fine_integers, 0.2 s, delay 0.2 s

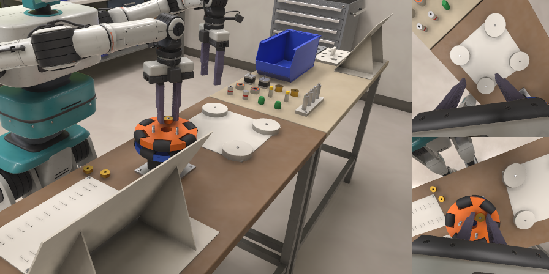R 432 85 1018, 0 0 -100, 52 85 0, 34. L 409 373 1052, 0 0 -100, 83 -56 0, 87. Base. Camera 1008 -764 1520, -41 78 -48, 87 49 6
43239,8482,101768,-8468,-30219,25,3414,40927,37331,105232,27708,14783,-11,8704,0,0,0

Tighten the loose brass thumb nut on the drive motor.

43266,8482,101776,4842,-30989,-92,3414,40926,37332,105230,27708,14783,-12,8704,5,-5,-4
